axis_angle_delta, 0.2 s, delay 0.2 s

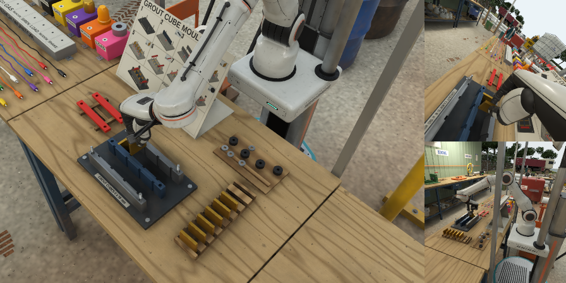R 652 -37 117, -1 -8 -100, -10 -99 8, 0, tips 22 55 176, 24 78 178, 9 64 89, -15 61 79, -31 60 72. Base. Camera 1090 584 1011, -50 -40 -77, -69 72 7

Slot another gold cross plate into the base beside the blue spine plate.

position: 0.0 -0.1 -0.5; rotation: 0.78 -0.54 0.33 0.1; thumb: 0.3 1.7 -0.6; index: 0.2 -1.5 -0.6; middle: 0.0 0.0 0.0; ring: 0.0 0.0 0.0; little: 0.1 0.0 0.0
base: 0.0 0.0 0.0
